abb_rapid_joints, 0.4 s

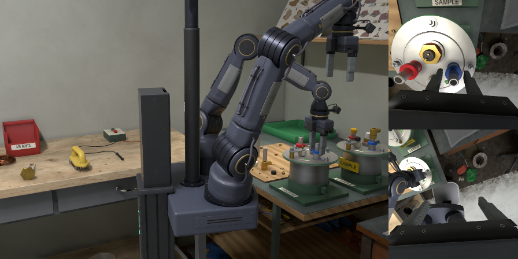R joints -18 17 16 59 -23 114 25, 413 -163 495, 0 0 -100, 0 -100 0, 110. L joints -49 41 -30 92 1 60 35, 457 27 193, 0 0 -100, 21 -98 0, 46. Torso joints 565. Base. Camera -293 -1360 655, 19 95 -25, 98 -20 -1
T_ROB_R: MoveAbsJ [-17.9,17.0,15.7,58.9,-23.4,114.4,25.5], vmax, fine, tool0;
T_ROB_R: g_MoveTo 110.0;
T_ROB_L: MoveAbsJ [-48.8,40.9,-30.3,91.6,1.0,59.8,34.9], vmax, fine, tool0;
T_ROB_L: g_MoveTo 45.8;
Set_torso [565.4];
Set_base [0.0,0.0,0.0];

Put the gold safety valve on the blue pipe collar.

T_ROB_L: MoveAbsJ [-50.5,31.7,-32.5,90.1,-2.5,69.7,34.4], vmax, fine, tool0;
Set_base [0.1,0.0,0.0];
